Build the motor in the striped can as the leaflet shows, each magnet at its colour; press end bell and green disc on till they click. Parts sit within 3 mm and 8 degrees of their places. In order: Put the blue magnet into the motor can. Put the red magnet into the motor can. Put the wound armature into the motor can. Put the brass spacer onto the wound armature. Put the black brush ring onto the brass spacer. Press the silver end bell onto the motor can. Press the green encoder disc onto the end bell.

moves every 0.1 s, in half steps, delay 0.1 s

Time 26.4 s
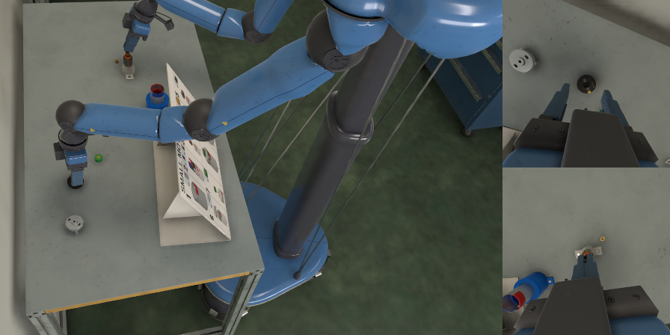C554 R445774549466594491473500596004e542723535 L425786434489599496460500592062e509707428

R502458498
R503434496500496500500
R509418489500490500500
R522416469500484500500
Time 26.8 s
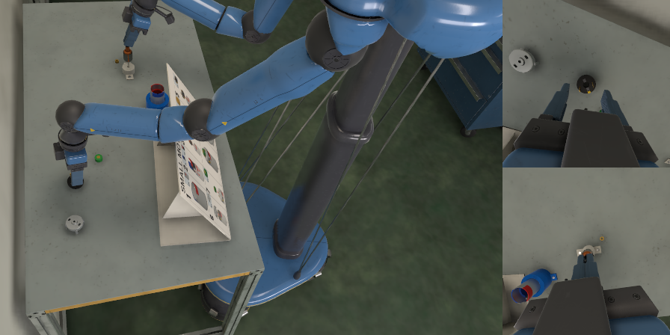C554 R445765549467594491472500596004e542723535 L425786434489599496460500592062e509707428

R537426447500480500500
R551442429500476500500
R558458418500474500500
R561470413498476500500
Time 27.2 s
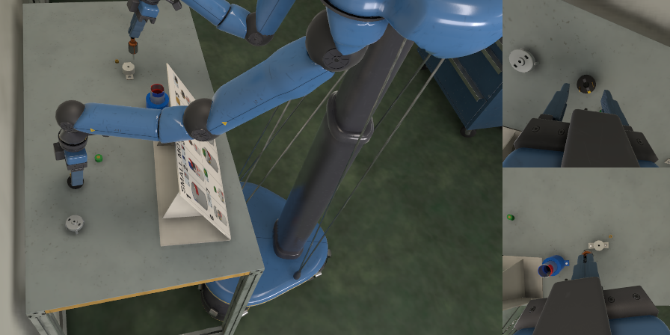C554 R453749538469594486459499591004e545724533 L425786434489599495460500592062e509707428

R563480413498476498500
R565492413500474498500
R564500415500476500500
R545506440498484500500
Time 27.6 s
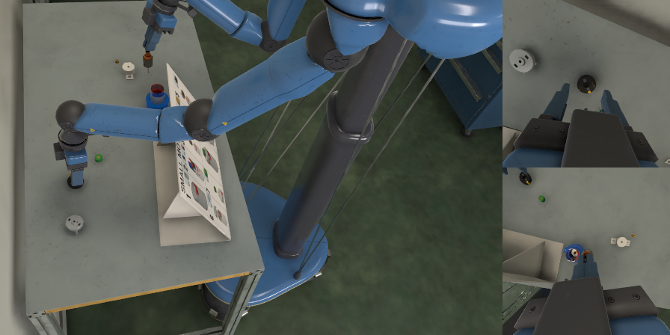C554 R467745519472594481442500582004e555725530 L426786434489599496460500592062e509707428

R524508469498490500500
R508508487
R501506496
hold
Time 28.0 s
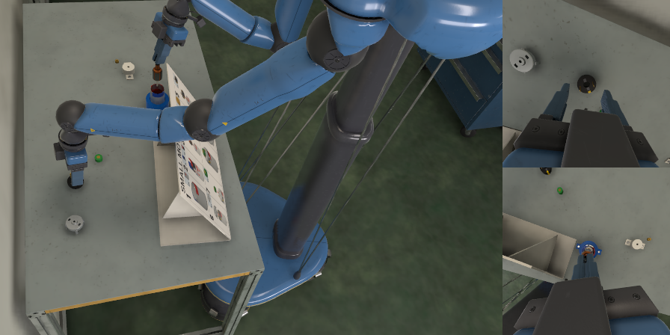C554 R473746511474594478436500577004e561726530 L426786434489599496460500592062e509707428

hold
hold
R502512502
R504528503
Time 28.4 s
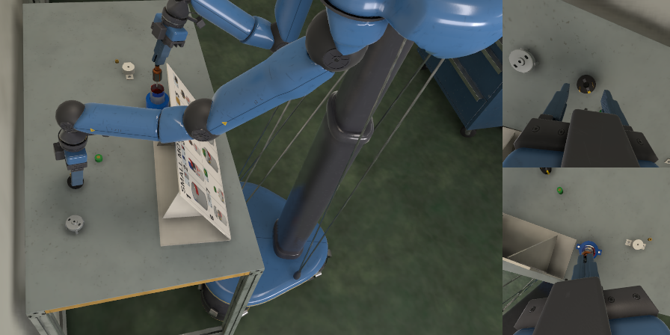C554 R473747511474594478436500577004e561726530 L425786434489599496460500592062e509707428

R504546503
R502558502
R500556502
R500546500
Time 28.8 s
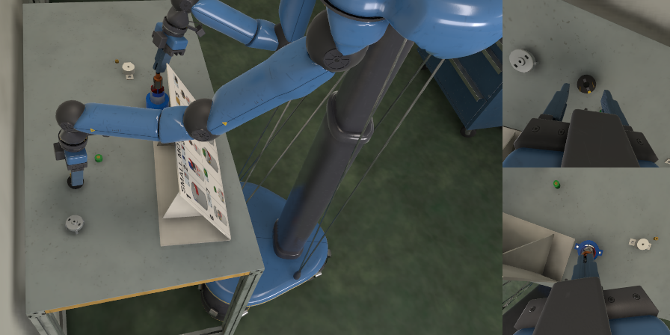C554 R474757511474594478436500577004e565726530 L426786434489599496460500592062e509707428

R500536500
R502530500
R502528500
R502528500
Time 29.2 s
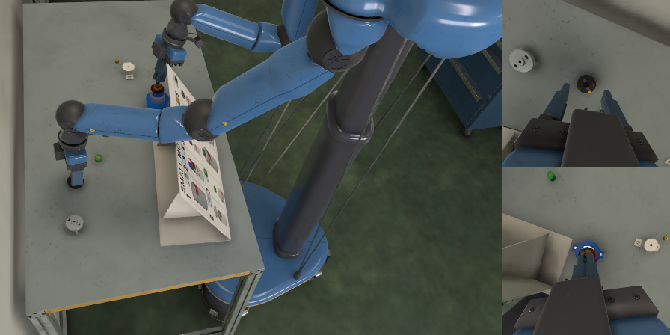C554 R474766511474594478436500577004e567725530 L425786434489599496460500592062e509707428

R500520500
R500512500
R500506500
hold
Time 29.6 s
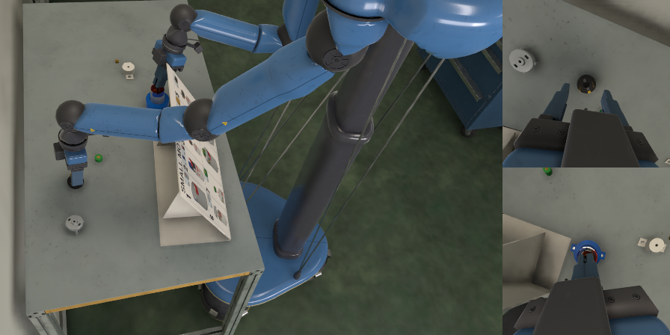C554 R474771511474594478436500577004e568725531 L425786434489599496460500592062e509707428

hold
hold
R502498500500500500526
hold
hold
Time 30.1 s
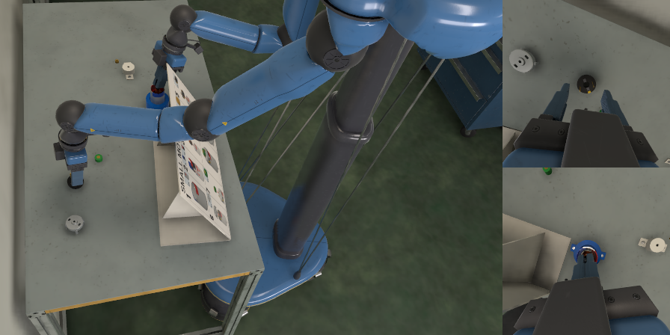C554 R474771511474594478436500577004e568725531 L425786434489599496460500592062e509707428

hold
hold
hold
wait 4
R500484502
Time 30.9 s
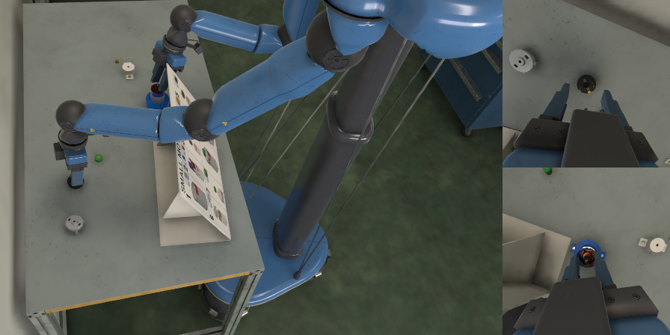C554 R474771511474594478436500577030e568725531 L426786434489599496460500592062e509707428

R498456502500502500500
R497446504502506500500
R493456509502508498500
R481470523501512496500
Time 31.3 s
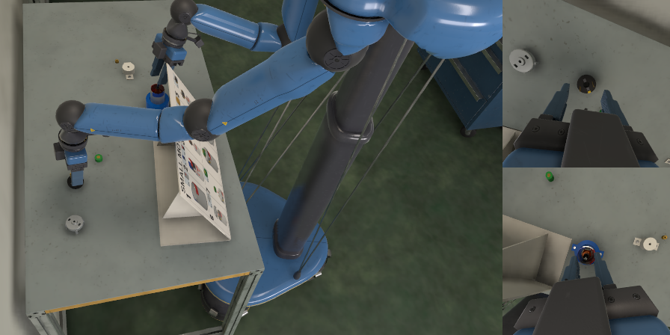C554 R473764512473594479437499578030e567726530 L426786434489599496460500592062e509707428

R463482543503516494500
R449498559505520493500
R439514573505526491500
R433526577505528491500
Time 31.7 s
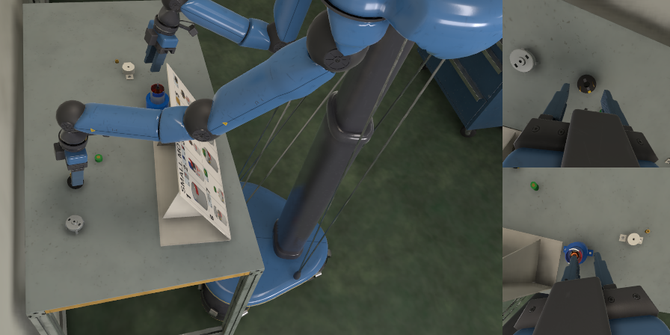C554 R466760520475595484447500585030e558725530 L426786434489599496460500592062e509707428

R434534579505528491500
R437540577505528489500
R439546573505528489500
R441552570505528491500
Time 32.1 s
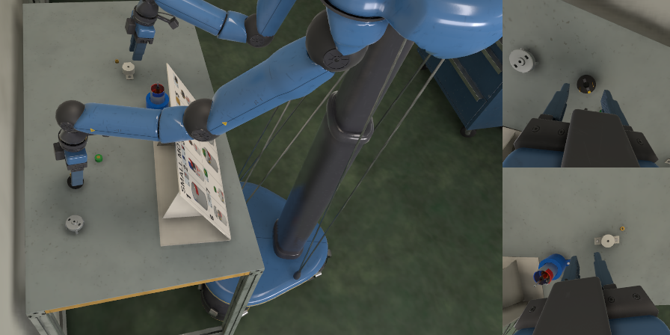C554 R451767537480598492466501594030e541723533 L425786434489599496460500592062e509708428

R443556570505530491500
R448560563503528490500
R453566555501526490500
R465558543501522494500
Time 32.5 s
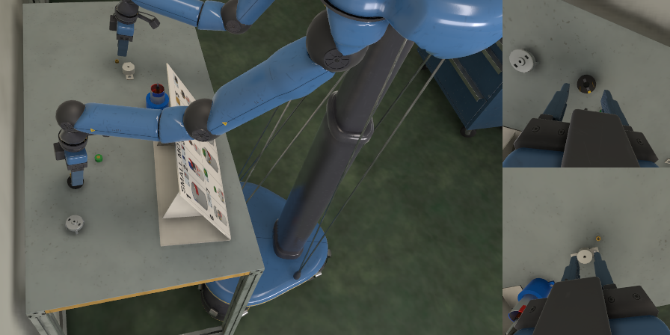C554 R439780553487599498488501599030e524717538 L426786434489599496460500592062e509708428

R483538522501514496500
R495520505502506498500
hold
hold
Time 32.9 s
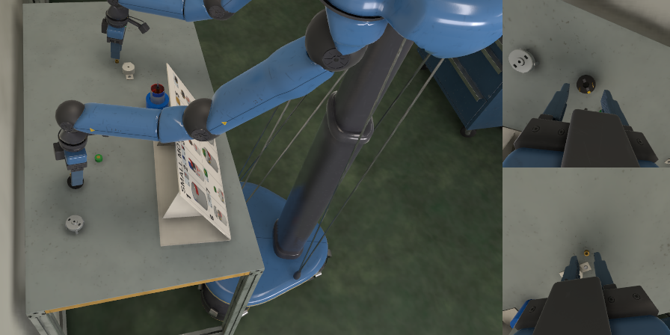C554 R433789559492600500499500600030e514711541 L425786434489599495460500592062e509707428

R502500500
hold
hold
hold
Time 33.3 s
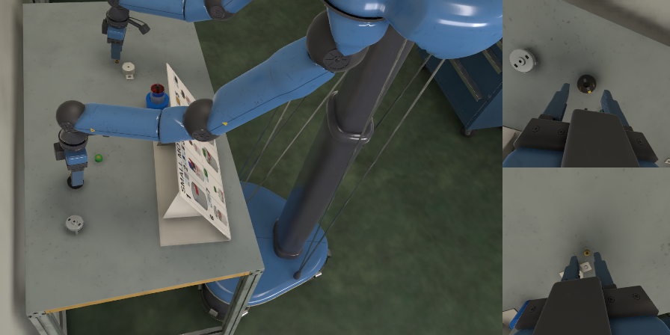C554 R434789558491600500499500600030e514711541 L426786434489599496460500592062e509707428

R498500500
hold
R500498500
hold
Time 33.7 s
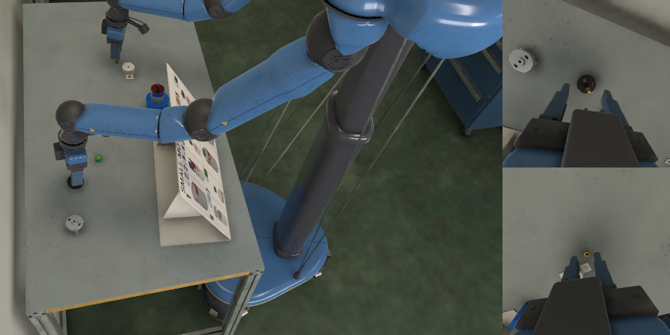C554 R433789559491600500499500600030e514711541 L425786434489599496460500592062e509707428

hold
R500512500
R500526500
R500530500
R500526500
